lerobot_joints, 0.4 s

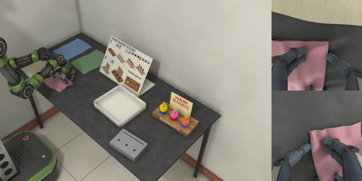R joints -17 7 89 -13 -63 -158, 542 -98 800, -9 0 -100, -99 5 9, 27, tips 0 -23 145, 12 22 146, -12 22 146. L joints -27 7 88 -18 -60 -150, 528 28 799, -2 0 -100, 100 -2 -2, 47, tips 0 32 145, 12 -32 146, -12 -32 146. Torso joints 658. Base. Camera -278 -1570 2214, 53 50 -69, 69 -73 0
{"right_j1.pos": -17.1, "right_j2.pos": 7.0, "right_j3.pos": 88.7, "right_j4.pos": -12.8, "right_j5.pos": -62.8, "right_j6.pos": -157.6, "right_grip.pos": 22, "right_thumb_x.pos": 0.0, "right_thumb_y.pos": -22.7, "right_thumb_z.pos": 145.2, "right_index_x.pos": 11.5, "right_index_y.pos": 22.0, "right_index_z.pos": 146.5, "right_middle_x.pos": -11.5, "right_middle_y.pos": 21.8, "right_middle_z.pos": 146.2, "left_j1.pos": -26.6, "left_j2.pos": 6.5, "left_j3.pos": 88.5, "left_j4.pos": -18.1, "left_j5.pos": -60.1, "left_j6.pos": -150.2, "left_grip.pos": 37, "left_thumb_x.pos": 0.0, "left_thumb_y.pos": 31.6, "left_thumb_z.pos": 145.0, "left_index_x.pos": 11.5, "left_index_y.pos": -31.8, "left_index_z.pos": 146.0, "left_middle_x.pos": -11.5, "left_middle_y.pos": -32.3, "left_middle_z.pos": 146.2, "t1.pos": 658.2, "forward.pos": 0.0, "left.pos": 0.0, "turn_left.pos": 0.0}

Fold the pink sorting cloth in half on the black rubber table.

{"right_j1.pos": -17.0, "right_j2.pos": 7.1, "right_j3.pos": 88.6, "right_j4.pos": -12.8, "right_j5.pos": -62.8, "right_j6.pos": -157.6, "right_grip.pos": 7, "right_thumb_x.pos": 0.0, "right_thumb_y.pos": -8.7, "right_thumb_z.pos": 140.2, "right_index_x.pos": 11.5, "right_index_y.pos": 11.0, "right_index_z.pos": 143.5, "right_middle_x.pos": -11.5, "right_middle_y.pos": 11.9, "right_middle_z.pos": 143.2, "left_j1.pos": -26.5, "left_j2.pos": 6.9, "left_j3.pos": 88.1, "left_j4.pos": -18.0, "left_j5.pos": -60.0, "left_j6.pos": -150.3, "left_grip.pos": 34, "left_thumb_x.pos": 0.0, "left_thumb_y.pos": 31.0, "left_thumb_z.pos": 146.1, "left_index_x.pos": 11.5, "left_index_y.pos": -30.4, "left_index_z.pos": 147.2, "left_middle_x.pos": -11.5, "left_middle_y.pos": -30.2, "left_middle_z.pos": 146.7, "t1.pos": 658.2, "forward.pos": -0.1, "left.pos": 0.1, "turn_left.pos": 0.0}
